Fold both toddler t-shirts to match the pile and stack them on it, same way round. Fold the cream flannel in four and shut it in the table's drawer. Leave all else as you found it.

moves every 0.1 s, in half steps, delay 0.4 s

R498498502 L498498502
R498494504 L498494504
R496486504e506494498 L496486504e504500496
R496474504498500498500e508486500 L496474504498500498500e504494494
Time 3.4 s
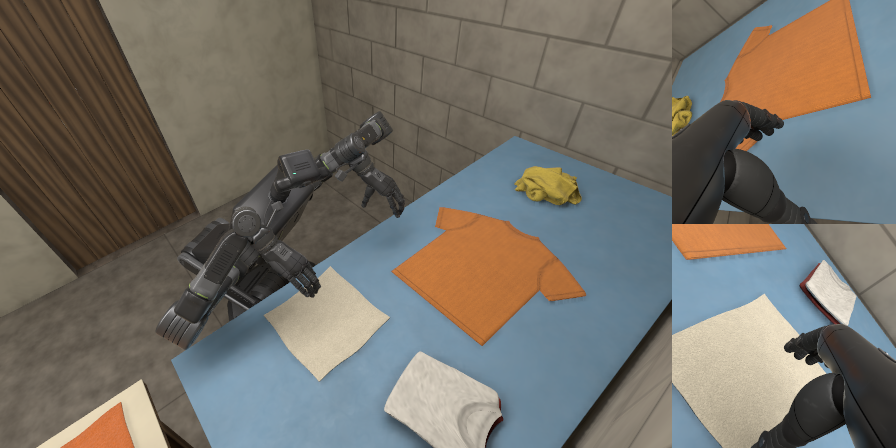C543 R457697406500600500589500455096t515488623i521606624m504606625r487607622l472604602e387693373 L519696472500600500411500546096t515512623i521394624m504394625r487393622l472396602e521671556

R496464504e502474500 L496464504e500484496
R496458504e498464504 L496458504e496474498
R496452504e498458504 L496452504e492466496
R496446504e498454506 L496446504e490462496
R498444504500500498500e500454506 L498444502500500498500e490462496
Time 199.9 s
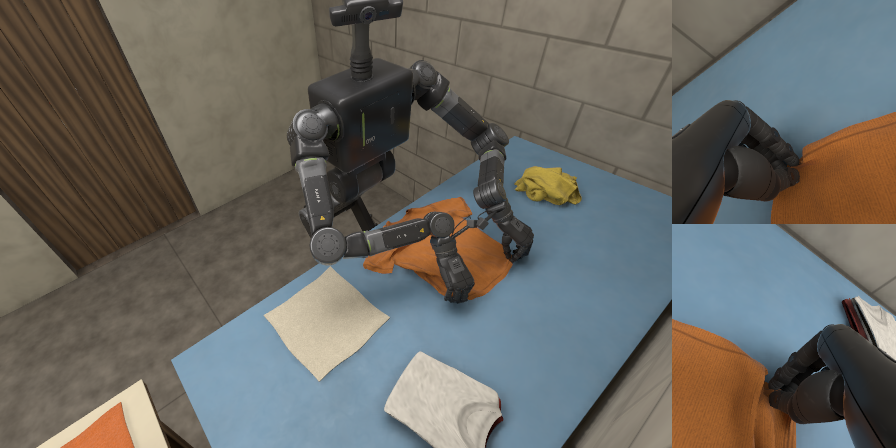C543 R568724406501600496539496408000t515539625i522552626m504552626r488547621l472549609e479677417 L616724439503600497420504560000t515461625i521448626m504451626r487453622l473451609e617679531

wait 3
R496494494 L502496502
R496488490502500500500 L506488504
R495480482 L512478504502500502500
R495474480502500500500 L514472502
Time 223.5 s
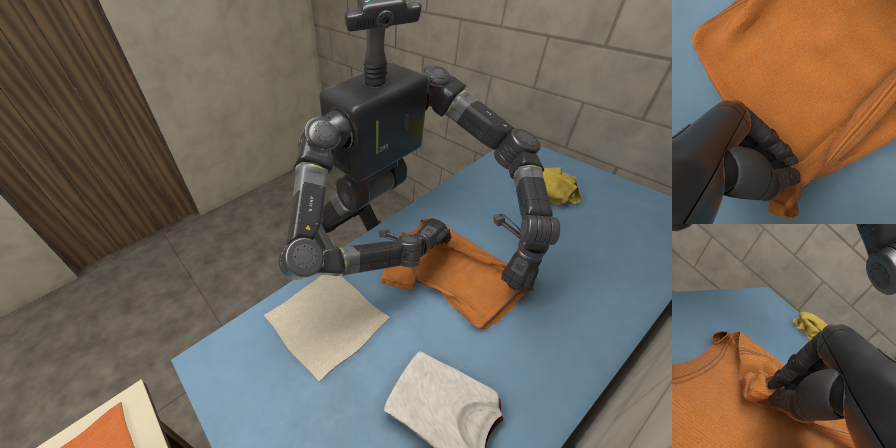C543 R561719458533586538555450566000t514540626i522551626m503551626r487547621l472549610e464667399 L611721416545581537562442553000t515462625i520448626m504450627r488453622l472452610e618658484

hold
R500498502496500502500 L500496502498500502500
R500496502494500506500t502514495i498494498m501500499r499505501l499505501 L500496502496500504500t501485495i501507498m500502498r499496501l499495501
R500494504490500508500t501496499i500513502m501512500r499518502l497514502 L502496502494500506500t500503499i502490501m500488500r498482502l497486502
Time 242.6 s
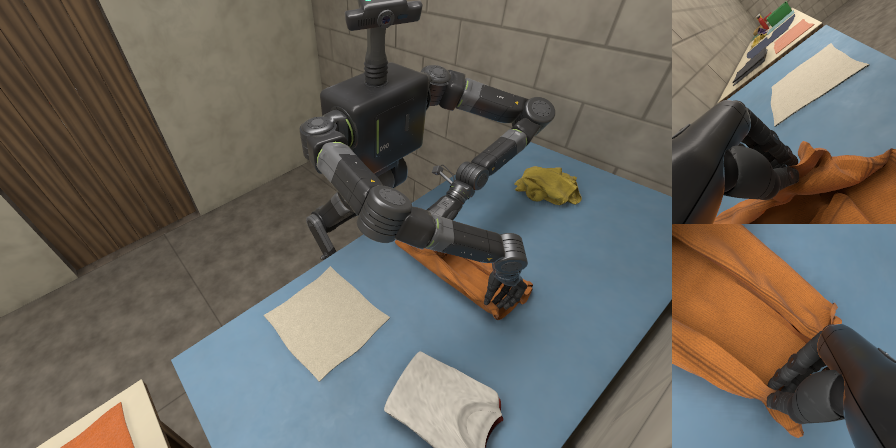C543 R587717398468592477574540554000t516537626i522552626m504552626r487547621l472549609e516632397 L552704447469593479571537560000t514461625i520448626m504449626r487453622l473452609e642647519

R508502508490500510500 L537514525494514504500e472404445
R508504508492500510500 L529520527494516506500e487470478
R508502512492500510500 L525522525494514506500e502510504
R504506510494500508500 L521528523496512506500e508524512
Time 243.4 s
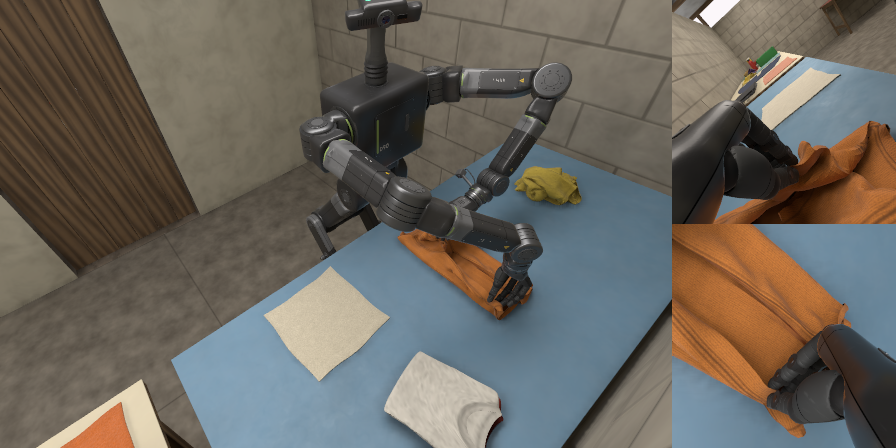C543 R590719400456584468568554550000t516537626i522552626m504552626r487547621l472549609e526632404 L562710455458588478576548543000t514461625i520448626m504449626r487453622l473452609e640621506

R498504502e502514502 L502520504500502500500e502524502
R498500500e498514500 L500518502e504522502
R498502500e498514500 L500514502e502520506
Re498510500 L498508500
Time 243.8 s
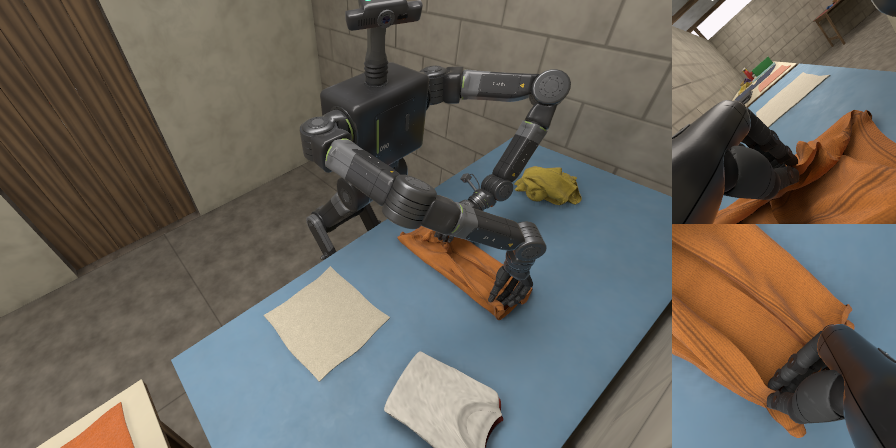C543 R591720400454582467567557548000t516537626i522552626m504552626r487547621l472549609e529633406 L564715457455587478577550539000t514461625i520448626m504449626r487453622l473452609e641626508

hold
L498498500498502500500
hold
hold
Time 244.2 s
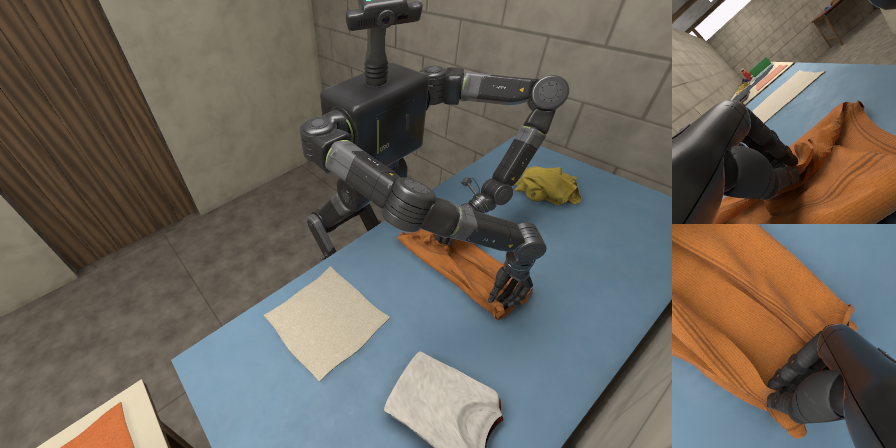C543 R591721400454582467567557548000t516537626i522552626m504552626r487547621l472549609e528635406 L565718457455587478578550539000t514461625i520448626m504449626r487453622l473452609e641629509

hold
hold
R496498500 L496498500
R494498498 L494498498
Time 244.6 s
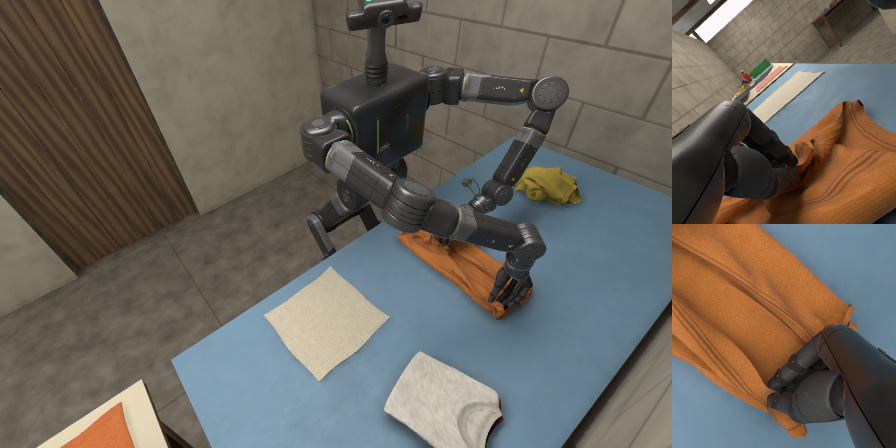C543 R591721400454582467567557548000t516537626i522552626m504552626r487547621l472549609e528636406 L565718457455587478578550538000t514461625i520448626m504449626r487453622l473452609e641629508

hold
hold
hold
hold
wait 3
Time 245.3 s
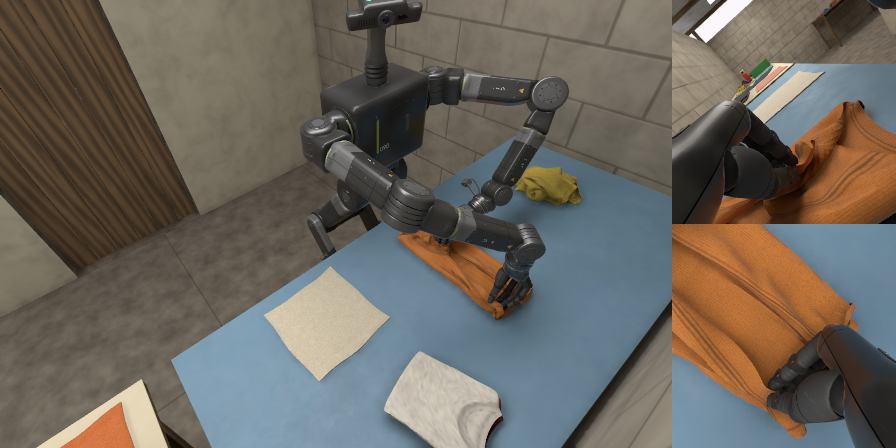C543 R590721400454582467567557548000t516537626i522552626m504552626r487547621l472549609e528635405 L564718457455587478578550538000t514461625i520448626m504449626r487453622l473452609e641630508

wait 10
R498496500t501519493i498492497m500497498r500503501l499503501 L498498500502500496500t502484494i501510496m500502498r500497500l499497501
R500496500502500496500t500502497i499507500m500510500r499515502l497512502 L498496500504500492500t501501498i502495500m500489500r499485502l497486502e500492500
R500494500504500494500t499483499i499523500m500521500r499524502l498524501 L496496500506500490500t500519499i501480501m500475501r498473502l498474501
R500494502506500492500t500475499i500526499m500525500r500530500l500525500 L496494500508500488500t500525500i499471500m501473501r500469500l500474500
R500496502508498492500t500476500r501519499 L496494500508500484500t500523500i499474498m501481500r501480498
R500496500508500492500t500488499i500510499m500510499l501510499 L496494500508500484500t500511500i500487498m500492499l502491499
R500496500506500492500r501503499l502507499 L496496502508500484500r501498499l501494498
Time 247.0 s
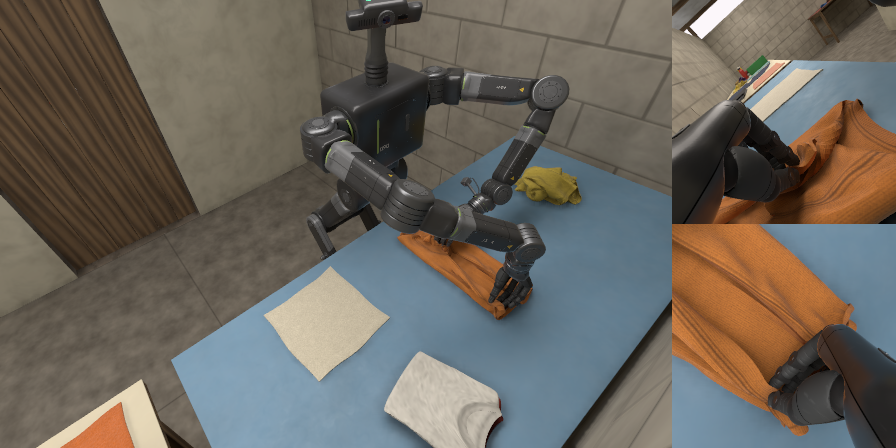C543 R591721400456583468568555549010t515536624i521559626m504561626r486561623l470561611e527635405 L564718457459589480580546539009t515465624i522444627m503438626r486439624l470438611e641628508

R500494502506500490500m500502500 L496494502508500486500l501496499
R500496502506500492500 L498494500508500488500
R500496500504500494500 L498494500506500490500
Rt500501501 L498498500
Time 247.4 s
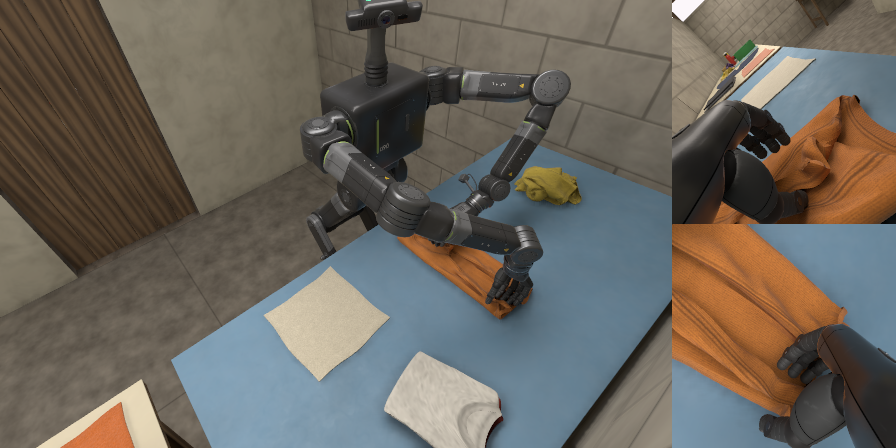C543 R592720400460587471570549552052t515513624i521580625m504580625r487580622l471580610e524636403 L564717457468594484584535541052t515487625i521420625m504420625r487419622l472419610e640623505

R498498500
hold
hold
hold
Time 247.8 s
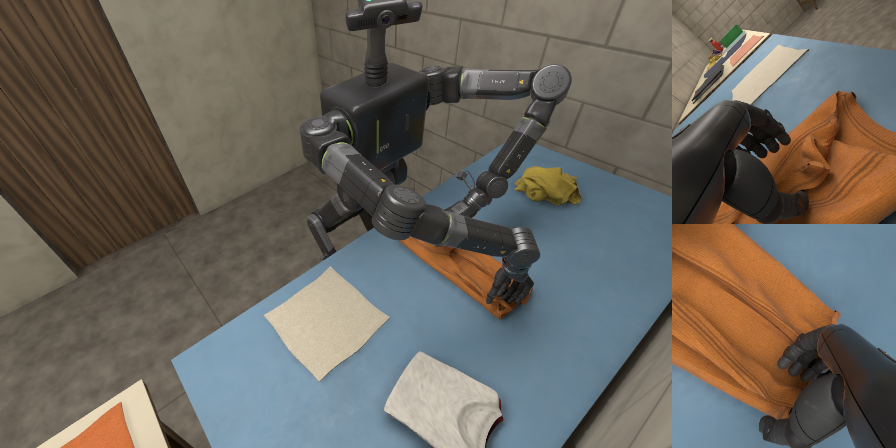C543 R592720400464590474572544553053t515513624i521581625m504581625r488581622l473583610e522636401 L565717457475596488586528542052t515487625i521420625m504420625r488419622l473417609e638619502

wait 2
Le506506510
Le511514518
Le511520520
Le511518520
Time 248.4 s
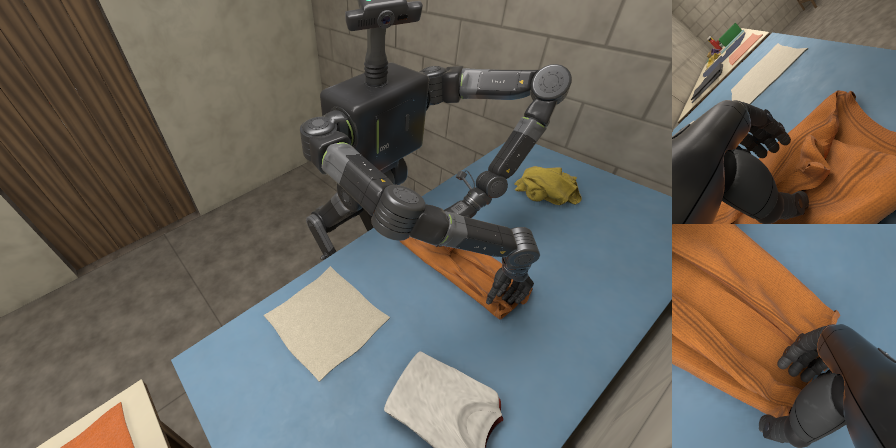C543 R592720400464590473572545553052t515514625i521581625m504581625r488581622l473583610e522636401 L565717457475596488586528542052t515487625i521420625m504420625r488419622l473417609e638619502

Le509520518
Le506514514
Le506514514
Le506518516
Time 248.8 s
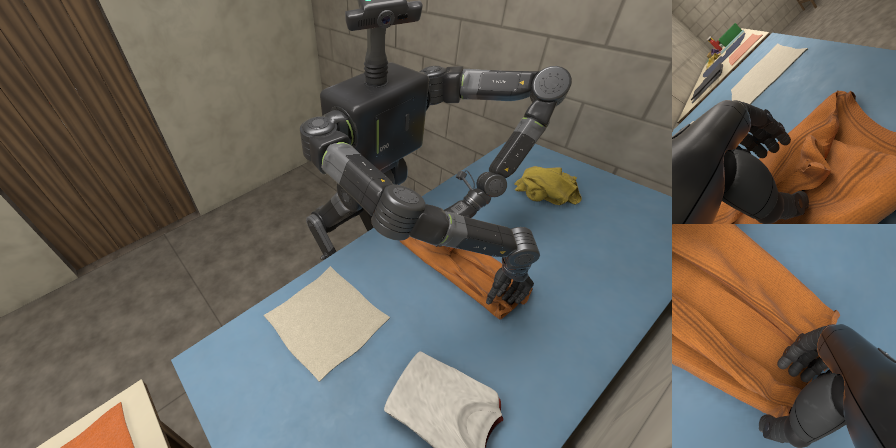C543 R592720400464590473572545553052t515514625i521581625m504581625r488581622l473583610e522636401 L565717457475596488586528542052t515487625i521420625m504420625r488419622l473417609e640623506

Le506516516
Le504514512
Le506514516
Le507520518
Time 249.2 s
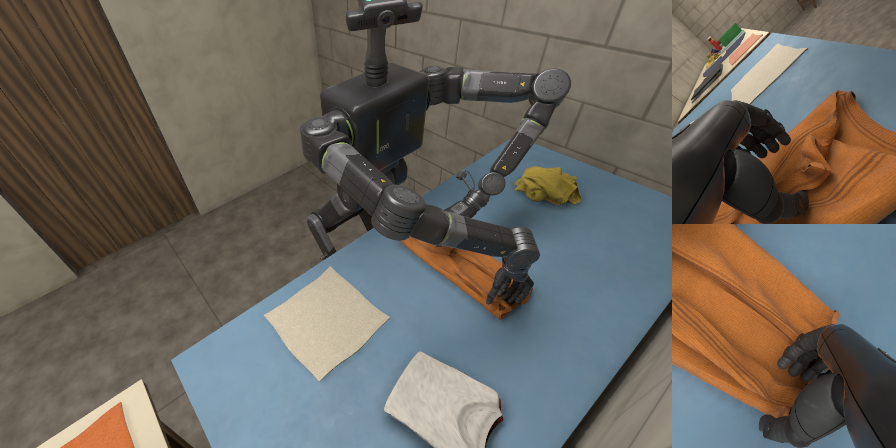C543 R592720400464590474572545553052t515514625i521581625m504581625r488581622l473583610e522636401 L565717457475596488586528542052t515487625i521420625m504420625r488419622l473417609e641626509

Le504520516
Le505522518
Le505524520
Le505528522
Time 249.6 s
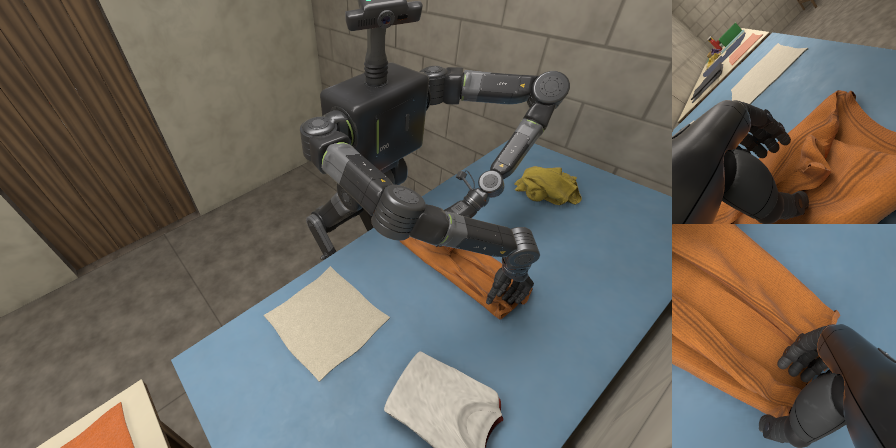C543 R592720400464590473572545553052t515514625i521581625m504581625r488581622l473583610e522636401 L565717457475596488586528542052t515487625i521420625m504420625r488419622l473417609e642629512

Le505530524
Le503534526
Le503540530
Le501546534
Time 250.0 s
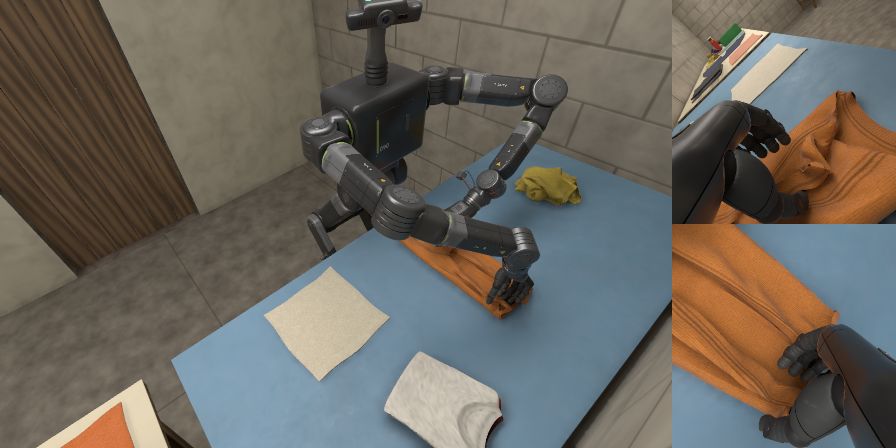C543 R592720400464590473572545553052t515514625i521581625m504581625r488581622l473583610e522636401 L565717457475596488586528542052t515487625i521420625m504420625r488419622l473417609e643634516

Le499552538
L496496500e495556538
Le491560538
R498498502502500498500 L498498502500500498500e489556534
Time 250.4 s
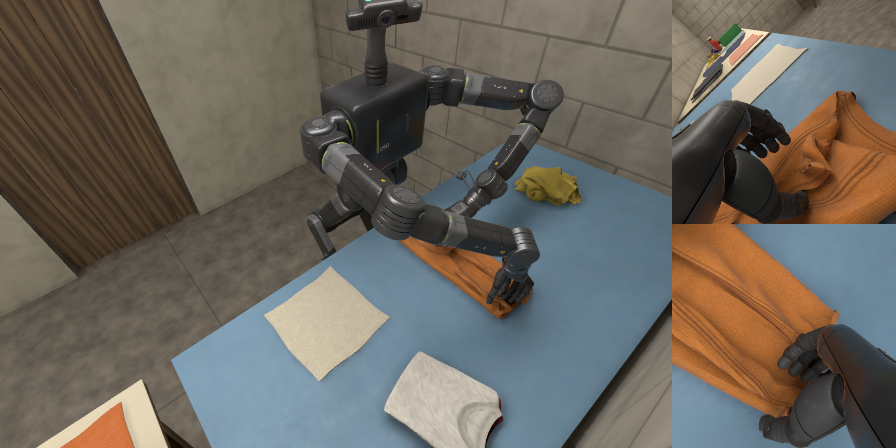C543 R592720400464590474572545553052t515514625i521581625m504581625r488581622l473583610e522636401 L565717457475596488586528542052t515487625i521420625m504420625r488419622l473417609e644641521

R502498504506500494500 L504498504502498494500e495528522
R506498506508500490500 L508498508504498492500
R510496508512500486500 L510498510506496488500
R512496510513500482500 L512498512510496486500
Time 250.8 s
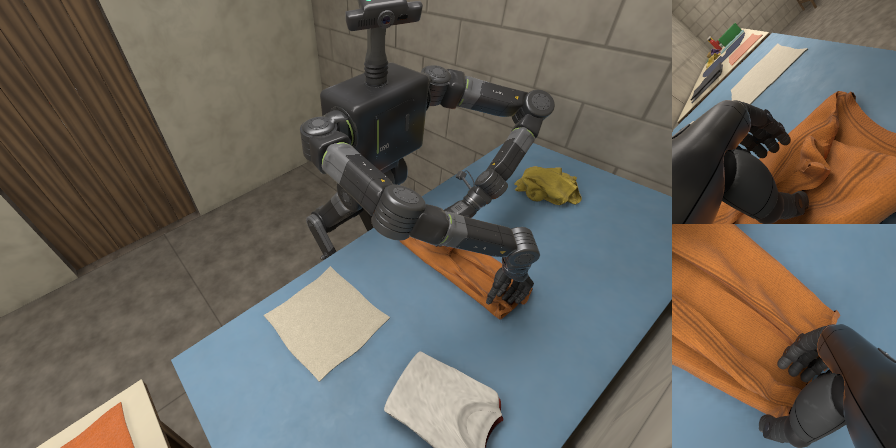C543 R592720400465590474572544553052t515514625i521581625m504581625r488581622l473583610e522636401 L565717457475596488586528542052t515487625i521420625m504420625r488419622l473417609e643652529

R514494510517500477500 L516496513509494482500
R516496511517500475500 L518496515509494480500
R518496513519500473500e476524491 L521498517511494480500
R518496515519500473500 L521496517511494480500
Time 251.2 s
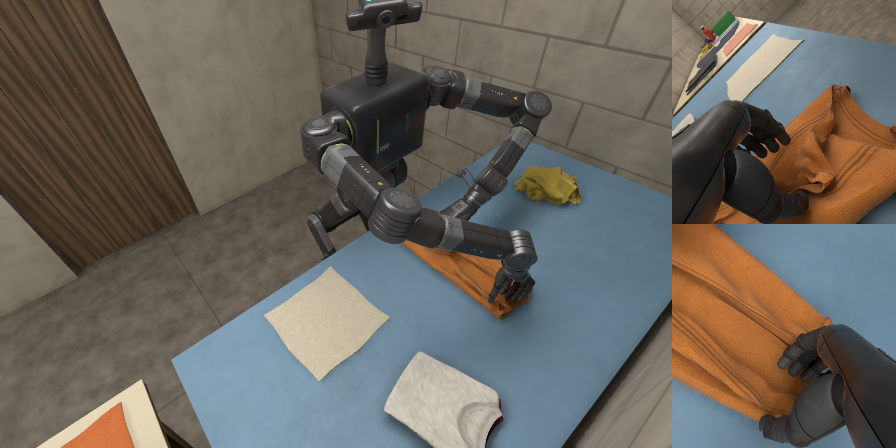C543 R595720402473594480576534556052t515514625i521581625m504581625r488581622l473583610e519639400 L567717459483598491587519545052t515487625i521420625m504420625r488419622l473417609e643650529

R518494515519502473500 L523496517511494480500
R519496517519504475500 L523496517511494480500
R519494517517504477500 L523496517511494482500
R519494517515504480500 L521492517511492484500
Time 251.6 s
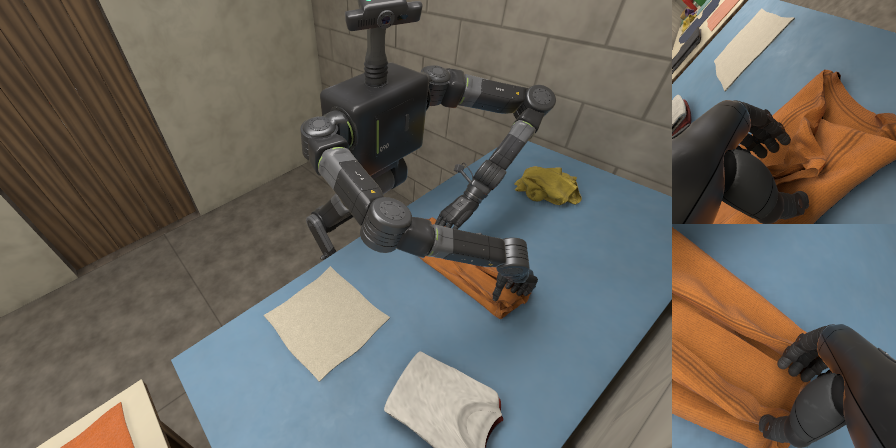C543 R599719405490599493580513559052t515514625i521581625m504581625r488581622l473583610e514643398 L572717462496600498587504550052t515487625i521420625m504420625r488419622l473417609e644646529

R517492517513504480500 L521492517511492484500
R516492515511504482500 L519490517511494484500e502482492
R514492514511504484500 L516490515510494486500e502480492
R514492514510502486500 L514490512508494488500
